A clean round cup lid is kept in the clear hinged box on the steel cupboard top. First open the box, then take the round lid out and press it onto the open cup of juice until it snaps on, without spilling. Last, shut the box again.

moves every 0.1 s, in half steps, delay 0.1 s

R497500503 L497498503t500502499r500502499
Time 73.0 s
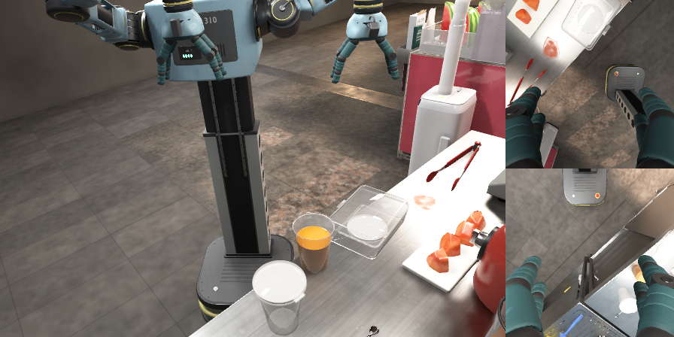C531 R456560449500600500600500490112t519434631i519566631m481566631r481434631e387517480 L554572459500600500400500509112t519566631i519434631m481434631r481566631e576521532

Lt500513494r500513494
Lt500523487r500517491
Lt500522485r500517490
Lr500516489
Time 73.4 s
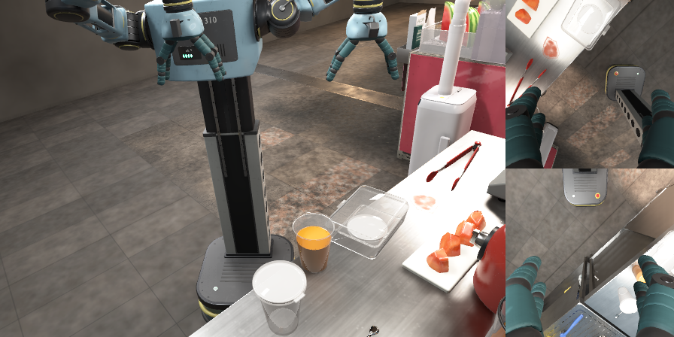C531 R456560449500600500600500490112t519434631i519566631m481566631r481434631e386517480 L553572459500600500400500510112t519583623i519434631m481434631r481578625e576521532

Lt500506495r500512491
hold
Lr500503497
hold
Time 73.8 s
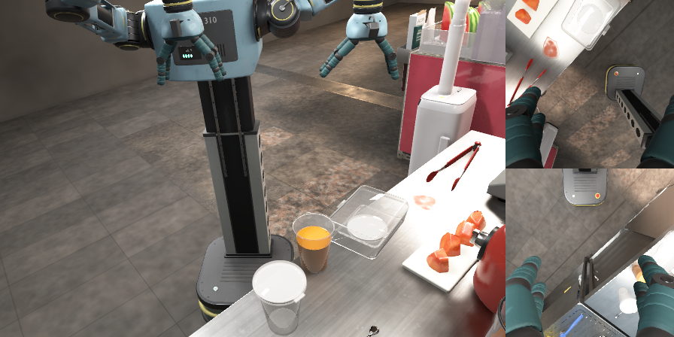C531 R456560449500600500600500490112t519434631i519566631m481566631r481434631e386517480 L553572459500600500400500510112t519593615i519434631m481434631r481591616e576521532

hold
hold
hold
L498498506
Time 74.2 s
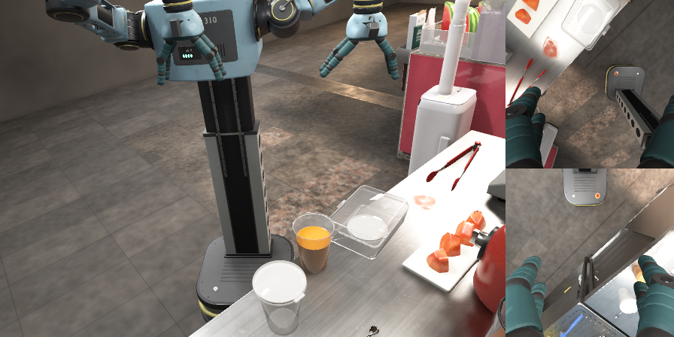C531 R456560449500600500600500490112t519434631i519566631m481566631r481434631e386517480 L553572459500600500400500510112t519592615i519434631m481434631r481592615e576521532

hold
hold
L496498505
hold
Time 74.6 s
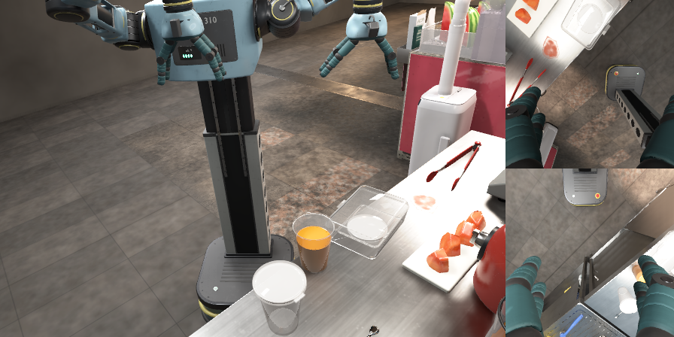C531 R456560449500600500600500490112t519434631i519566631m481566631r481434631e386517480 L554572459500600500400500509112t519592615i519434631m481434631r481592615e575521532

L497498503
hold
R501500503499498497500t500505500i500495500m500495500r500505500 L497498501500496500500
R515504501496492492500 L499494497499484497500
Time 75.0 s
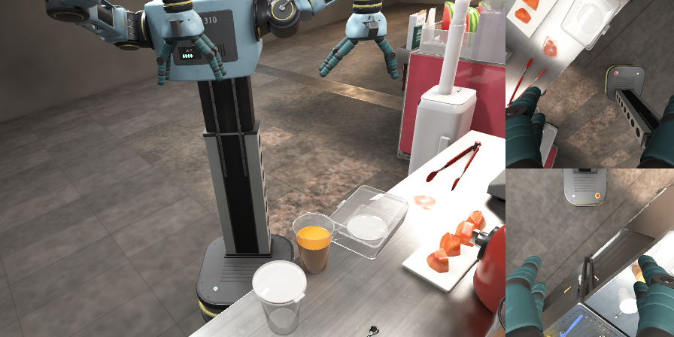C531 R456560449500600500600500490112t519434631i519566631m481566631r481434631e386517480 L553572459500600500400500509112t519592615i519434631m481434631r481592615e575521532

R528508499492484485500t500505500 L499490491497468497500
R537512495489480482500t500504500i500496500m500496500r500504500 L499488485495456496500
R542514495486476479500t500504500i500496500m500496500r500504500 L497488482495452496500
R544516495486476479500t500504500i500496500m500496500r500504500 L497488482495450496500
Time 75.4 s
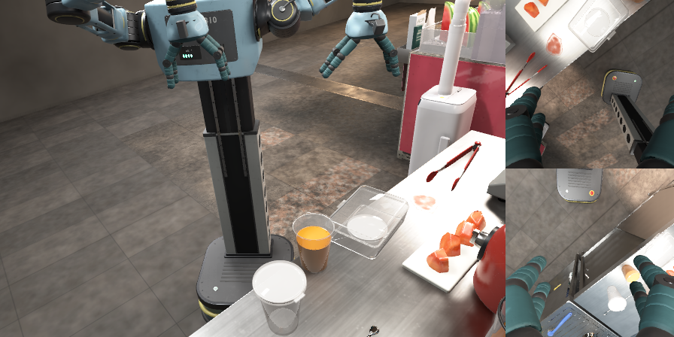C531 R461561448507600497600493498102t519441631i519560631m481560631r481440631e386518479 L554571457501600499400501493112t519592615i519434631m481434631r481592615e575520531

R544516495484476478500t500504500i500496500m500496500r500504500 L497488484495450496500
R544516495484476478500t500504500i500496500m500496500r500504500 L497486484492450498500
R544516495484476478500t500504500i500496500m500496500r500504500 L497486484492450498500
R544516495484476478500t500504500i500496500m500496500r500504500e498518493 L497486484492450498500
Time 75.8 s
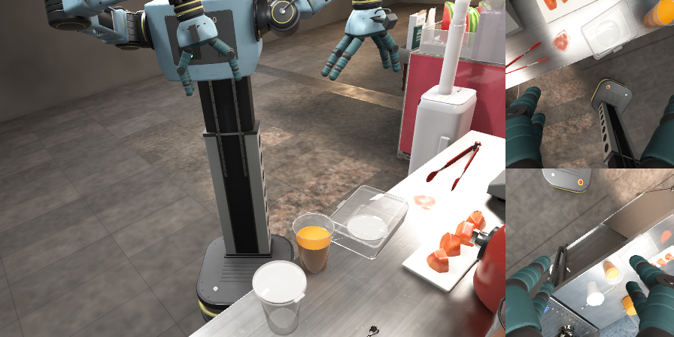C531 R468564447519598490598482513092t519446631i519555632m481555632r481445632e386521478 L553569454504600497406502465112t519592615i519434631m481434631r481592615e574518529

R544516495483476480500t500504500i500496500m500496500r500504500 L497488484492450498500
R544516493482478479500t500504500i500496500m500496500r500504500 L497488482492450498500
R544516495481478481500t500504500i500496500m500496500r500504500 L497488482492450498500
R544516495479478481500t500504500i500496500m500496500r500504500 L497488482492452498500
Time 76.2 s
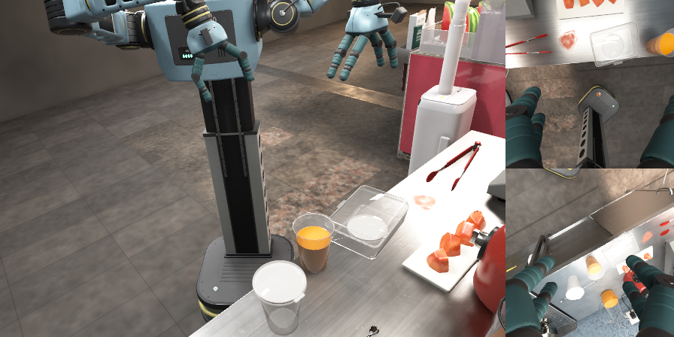C531 R476567445532594485592473527083t519451631i519550631m481550631r481450631e386524477 L553567451506600494419502441112t519592615i519434631m481434631r481592615e572515528

R542516495479478481500t500504500i500496500m500496500r500504500 L497488484492452499500
R542516495479478481500t500504500i500496500m500496500r500504500 L499488485492452499500
R542516495478478482500t500504500i500496500m500496500r500504500 L499486485490450499500
R541516497476478482500t500504500i500496500m500496500r500504500 L497486484490450499500e480472491
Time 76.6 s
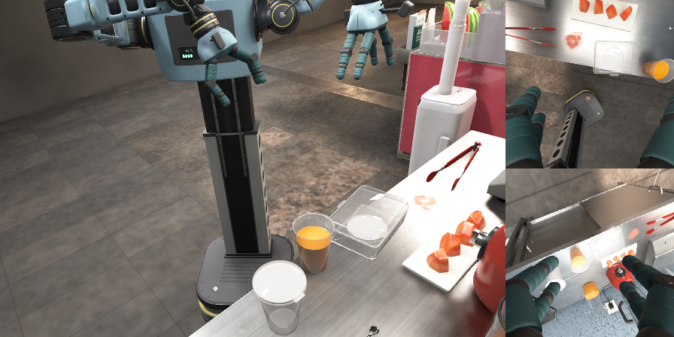C531 R483569444543588479585468541074t519456631i519546631m481546631r481454631e386528475 L554565448509599492438500421112t519592615i519434631m481434631r481592615e570511526

R541516497476480482500t500504500i500496500m500496500r500504500 L497488484489450501500e480472491
R541516497476480482500t500504500i500496500m500496500r500504500 L497488484489450501500
R542516495476480484500t500505500i500496500m500496500r500504500 L497488484489452501500
R542516495474480483500t500505500i500496500m500496500r500504500e506516496 L499488485489452501500
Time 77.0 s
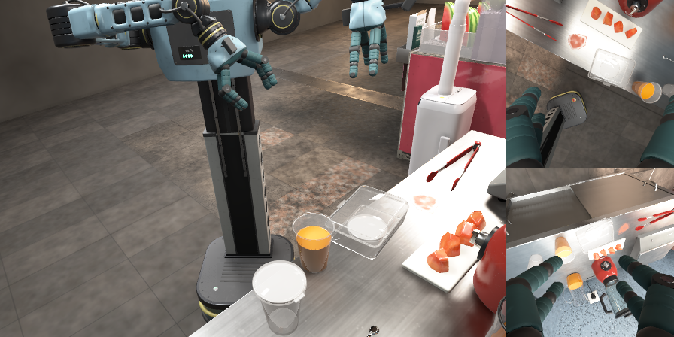C531 R491572443554580474577466555065t519461631i519542631m481542631r481458631e386532474 L554564444511599490463495407112t519592615i519434631m481434631r481592615e567507525

R541516497474482483500t500505500i500496500m500496500r500504500 L499488485489452501500
R541516497474482483500t500505500i500496500m500496500r500504500 L499488485489450501500
R539514496473482485500t500505500i500495500m500495500r500505500 L496488486489450503500
R540516494471484484500t500505500i500495500m500495500r500505500 L496488486489450503500e487488487
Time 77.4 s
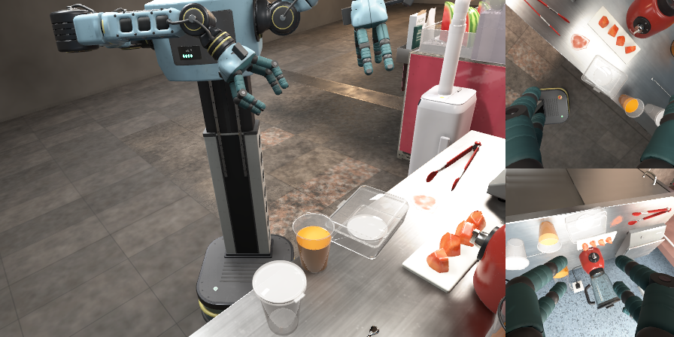C531 R498574441563571470567469567055t519467631i519538631m481538631r481462631e388534473 L554562441514598488489489401112t519592615i519434631m481434631r481592615e564503523

R540516494471484484500t500505500i500495500m500495500r500505500 L496488486489452503500e498500487
R539516496471486484500t500505500i500495500m500495500r500505500 L499488485489452503500e498500487
R539514496471486484500t500506500i500495500m500495500r500505500 L499488485487452502500e496498486
R539514496471486486500t500506500i500495500m500495500r500505500 L499488485487452502500e501502485
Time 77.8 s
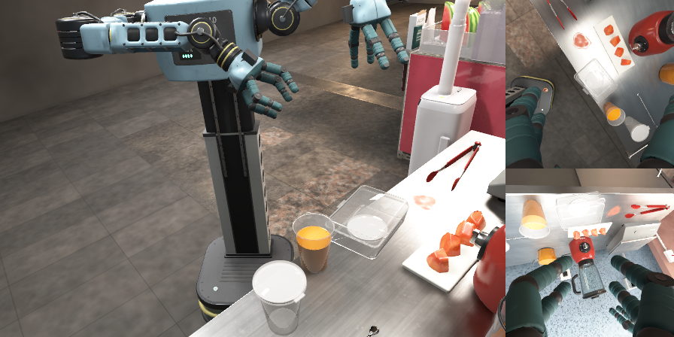C531 R505577440572561466559474577043t519473631i519532631m481532631r481468631e390538473 L554560439516598486516483403112t519592615i519434631m481434631r481592615e563502521

R539516496471486486500t500506500i500494500m500494500r500506500 L498488487487452502500e501502485
R539516496469486486500t500506500i500494500m500494500r500506500 L496488486486452504500
R539516496469488486500t500506500i500494500m500494500r500506500 L498490487486452504500
R539516496469490486500t500506500i500494500m500494500r500506500 L499490485486452504500e497502484
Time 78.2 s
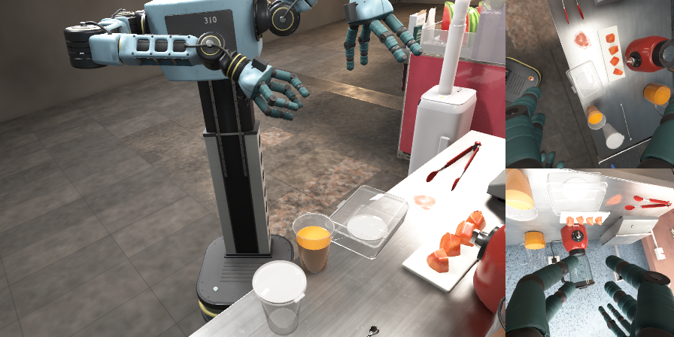C531 R512579439579549462551484585029t519480631i519526632m481526632r481474632e393543472 L554559436519597484542477412112t519592615i519434631m481434631r481592615e563502520

R540516498469490486500t500506500i500494500m500494500r500506500 L499488485486452504500e499504485
R539516496468492488500t500506500i500494500m500494500r500506500 L497488484485452506500
R537514497470492488500t500506500i500494500m500494500r500506500 L498490487485456506500
R524510497i500494500m500494500r500506500 L496492492489468503500
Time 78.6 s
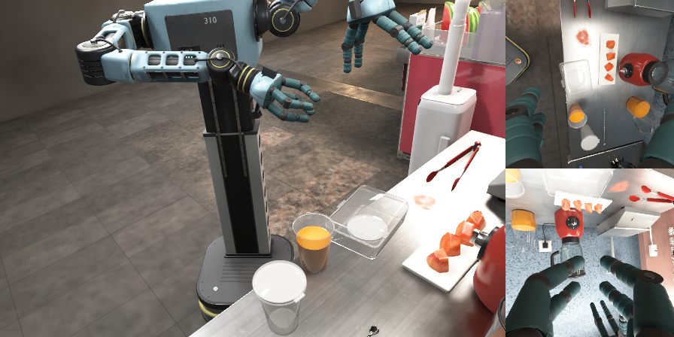C531 R519582438584537460545495589015t519488631i519519632m481519632r481481632e397553472 L554557433521596482564472428112t519592615i519434631m481434631r481592615e562502518

R512504502487496494500i500494500m500494500r500506500 L497494497
Ri500494500m500494500r500506500
Rt500501499i500498499m500498499r500502499
Rt500504498i500493497m500493497r500507497
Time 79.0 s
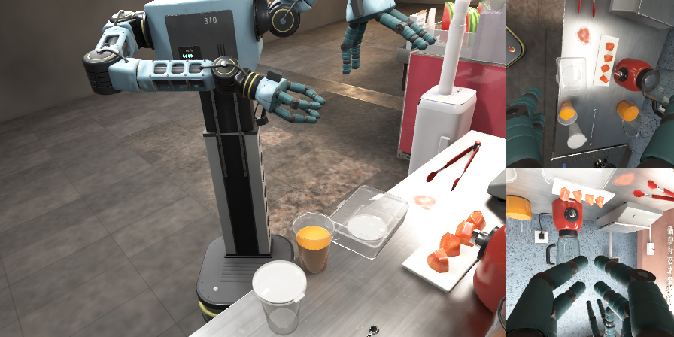C531 R522583437586531459543500590005t519491631i519513632m481513632r481488632e399559473 L554556432522595480571470437112t519592615i519434631m481434631r481592615e560500517

Rt500499500i500497500m500497500r500503500
R499502502t500499500 L499500504
R497508503t500498501i500500501m500500501r500500501e503506499 L497508503e501512496
R497518503e503516499 L497518503e501522496
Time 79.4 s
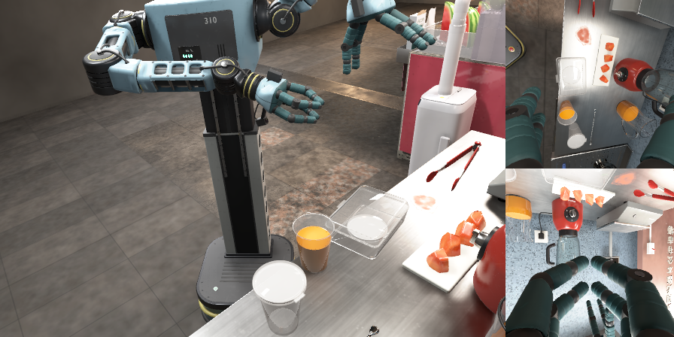C531 R522583437586531459543500590002t519491631i519509631m481509631r481491631e399559473 L554557432522595480571470437112t519592615i519434631m481434631r481592615e560500517

R497528503e503528499 L497530503e501534496
R497540501e503540499 L499540504e501544496
R499550502e504552501 L499550504e501552496
R499562504e504562501 L499560504e501556496
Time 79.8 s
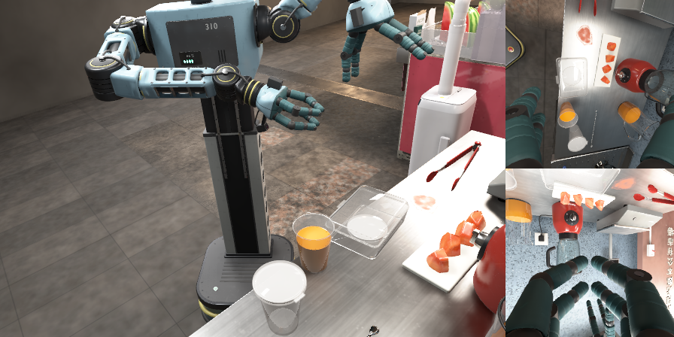C531 R521588437586531459543500590002t519491631i519509631m481509631r481491631e399563473 L554562432522595480571470436112t519592615i519434631m481434631r481592615e561505517

R499566504e504564501 L497564503e501558496
R497562503e502560501 L497562503e499558496
R497560503e502560501 L497560503e499558496
R497556501e502558501 L497558503e499558496
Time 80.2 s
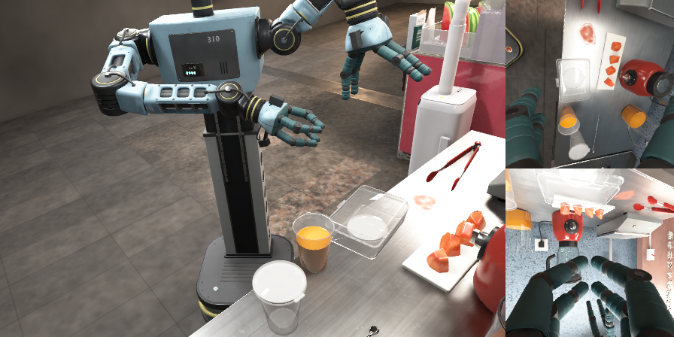C531 R522598437586531459543500590002t519491631i519509631m481509631r481491631e399573473 L554572432522595480571470437112t519592615i519434631m481434631r481592615e561514517

R497554501e502556501 L499554504e499558496
R497554501e503554499 L499554504e501558496
R497552503e503552499 L499552504e499556497
R497554503e502556501 L497554503e499558496
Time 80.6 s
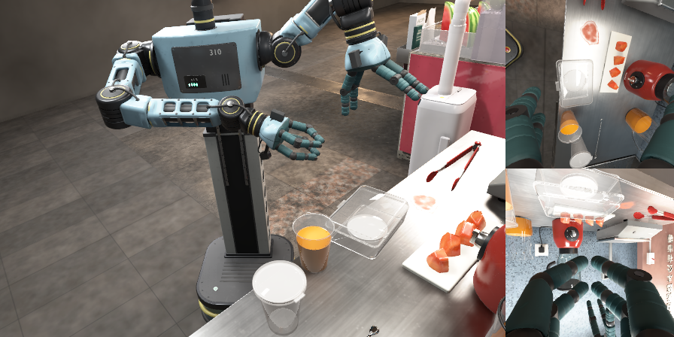C531 R522607437586531459543500590002t519491631i519509631m481509631r481491631e399582473 L554581432522595480571470436112t519592615i519434631m481434631r481592615e561523517

R497556503e502558501 L497556503e499558496
R497556503e502558501 L497556501e499558496
R499554502e503554499 L499554502e499558496
R499554502e504556499 L499554502e499558497
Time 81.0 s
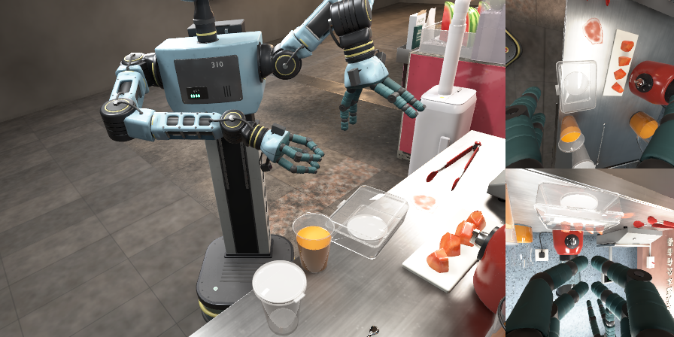C531 R521617437586531459543500590002t519491631i519509631m481509631r481491631e399591473 L554590432522595480571470436112t519592615i519434631m481434631r481592615e561532517

R499556502e504556499 L499556504e499558497
R497558503e502558501 L497556503e501558496
R497556503e502556501 L497554503e501556496
R497552503e502552501 L497550503e499554496
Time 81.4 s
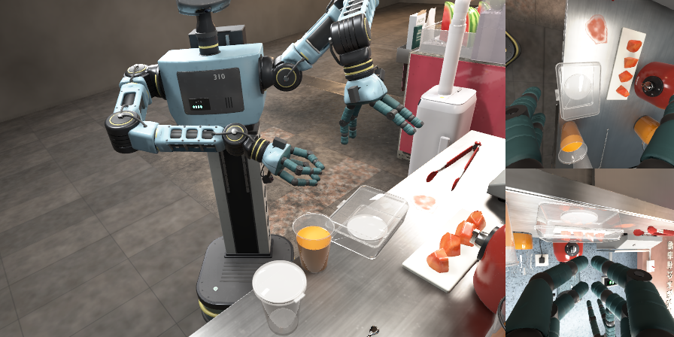C531 R522626437586531459543500590002t519491631i519509631m481509631r481491631e399600473 L554599432522595480571470436112t519592615i519434631m481434631r481592615e561541517

R499550504e503552499 L497550503e499554497
R499552502e503554499 L499552504e499556497
R499554502e502556501 L499556502e499558497
R497558501e502558501 L499558502e499560496
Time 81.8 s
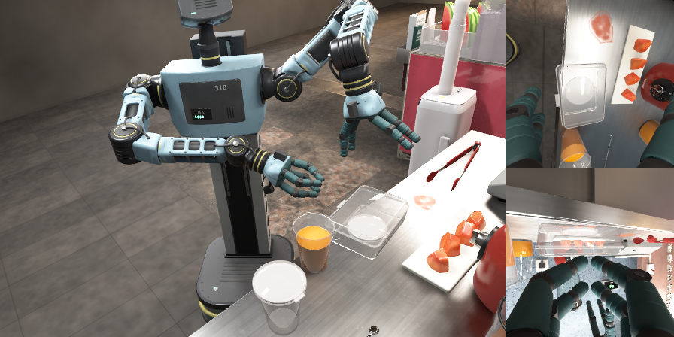C531 R522634437586531459543500590002t519491631i519509631m481509631r481491631e399609473 L554608432522595480571470436112t519592615i519434631m481434631r481592615e561550517

R497556503e502558501 L497556501e499560496
R497558503e502558501 L497556503e501560496
R497554503e502554501 L497554503e501558498
R499548502e503550499 L499548504e499556497
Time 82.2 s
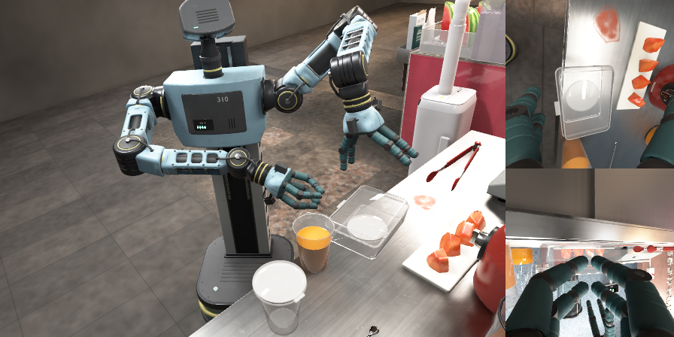C531 R521644437586531459543500590002t519491631i519509631m481509631r481491631e399618473 L554617432522595480571470436112t519592615i519434631m481434631r481592615e561559517

R499538502e503540499 L499538502e496550499
R499524502e503528499 L499524502e497536497
hold
R497504503 L497504503
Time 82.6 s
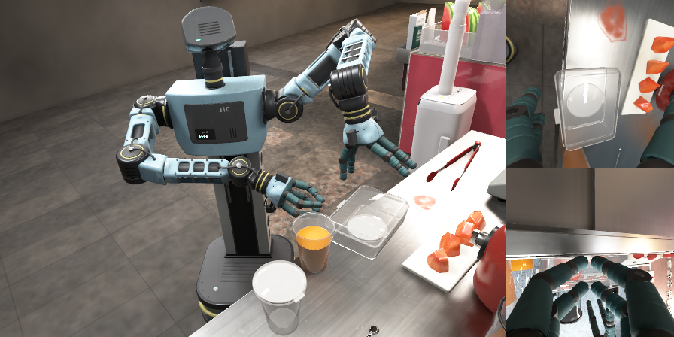C531 R522650437586531459543500590002t519491631i519509631m481509631r481491631e399625473 L554623432522595480571470436112t519592615i519434631m481434631r481592615e561567517

R497502503
hold
hold
hold
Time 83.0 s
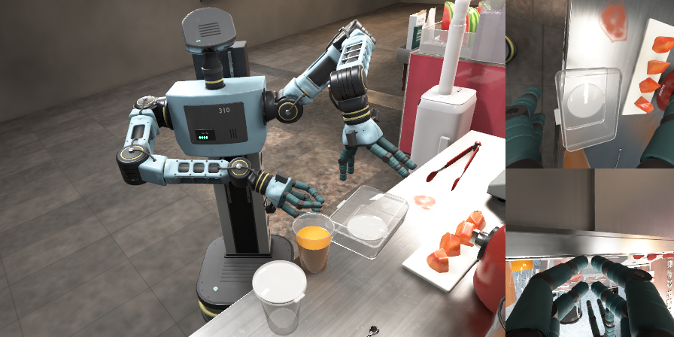C531 R521650437586531459543500590002t519491631i519509631m481509631r481491631e399626473 L554624432522595480571470436112t519592615i519434631m481434631r481592615e561568517

hold
R507500498500504500500 L503530499
R515500494500506500500 L506562496
R523502488500508500500 L509586492
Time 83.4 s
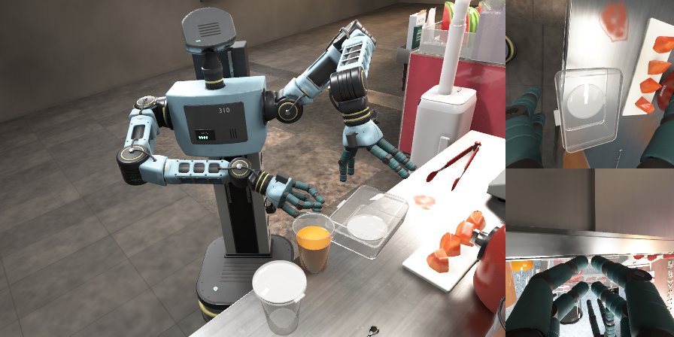C531 R522650437586531458544500590002t519491631i519509631m481509631r481491631e399626473 L554626432522595480571470437112t519592615i519434631m481434631r481592615e561568517

R525502487500510500500 L508588494499500502500
R525502487500510500500 L506578496
R525500489500510500500 L502566501
R523500488500510500500 L500552500
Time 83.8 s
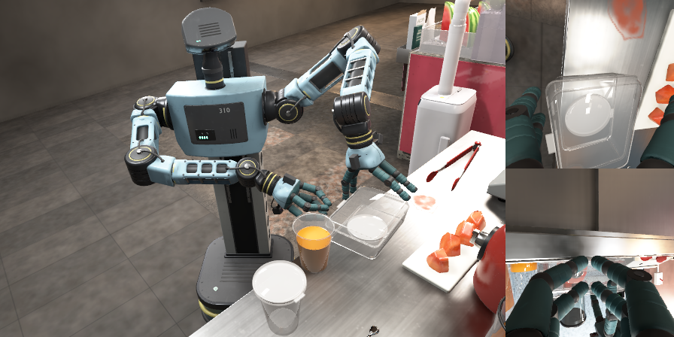C531 R526651434583531454548500588002t519491631i519509631m481509631r481491631e404628473 L556640430522596480572471437112t519592615i519434631m481434631r481592615e563571514

R521500488500510500500 L500538500
R515500492
R509498497 L499510502
hold
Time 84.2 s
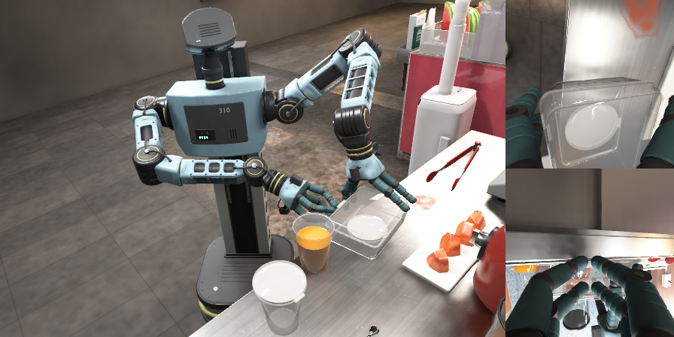C531 R530651432581531451552500585002t519491631i519509631m481509631r481491631e409629474 L556646430522596480572471437112t519592615i519434631m481434631r481592615e564573512

hold
hold
hold
hold
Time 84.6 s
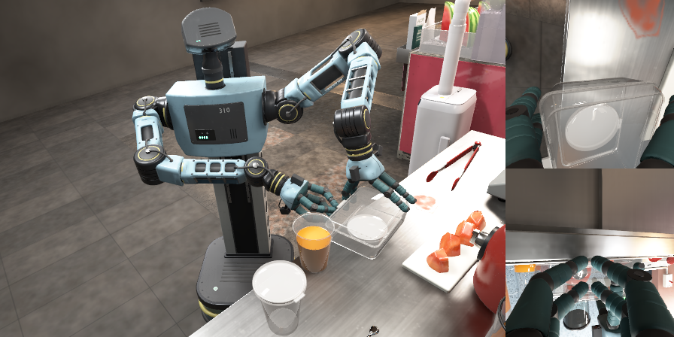C531 R530651432581531450552500585002t519491631i519509631m481509631r481491631e410629475 L556646430522596480572471437112t519592615i519434631m481434631r481592615e564573512

hold
R497498503 L497498501
hold
hold
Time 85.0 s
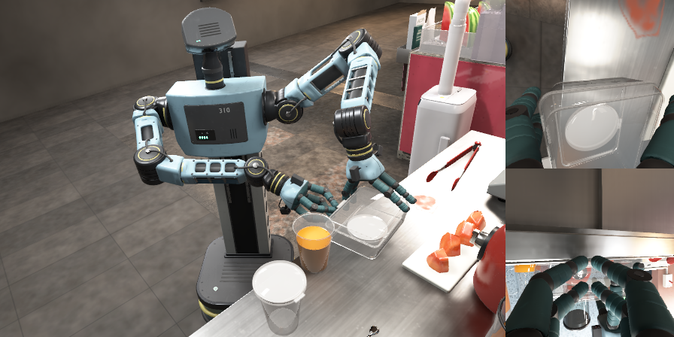C531 R530651432581531450552500585002t519491631i519509631m481509631r481491631e410629475 L556646430522596480572471437112t519592615i519434631m481434631r481592615e564573512

R497498503
hold
hold
hold
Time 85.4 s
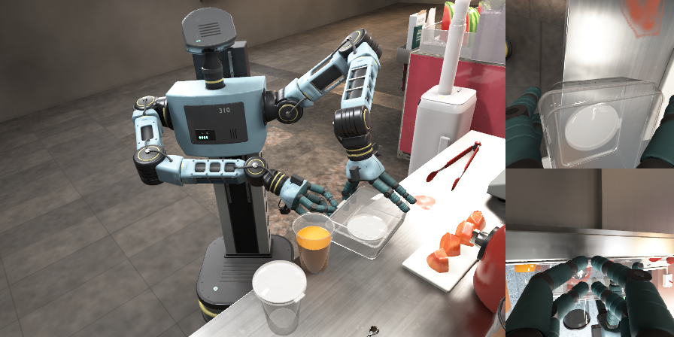C531 R530651432581531450552500585002t519491631i519509631m481509631r481491631e410629475 L556646430522596480572471437112t519592615i519434631m481434631r481592615e564573512

Lt500471515i500512500m500512500r500462516
Lt500462516
Lt500471513i500511500m500511500r500474513
Lt500484509i500509504m500508504r500482510
